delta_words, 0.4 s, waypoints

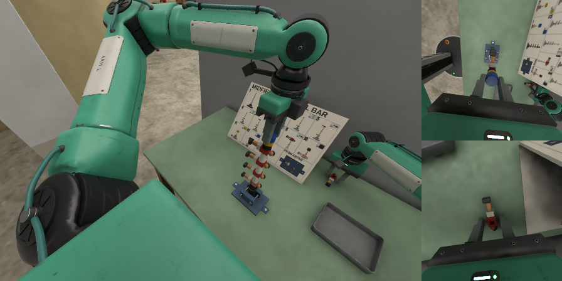R 520 590 390, 0 100 0, -62 0 78, 36. L 154 276 308, 0 100 0, 78 0 63, 28. Base. Camera 607, 0 69 72, 100 0 0

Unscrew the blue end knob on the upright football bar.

R right 0 tipaway 0 close 22 L left 2 ccw 49 close 8 B500500500
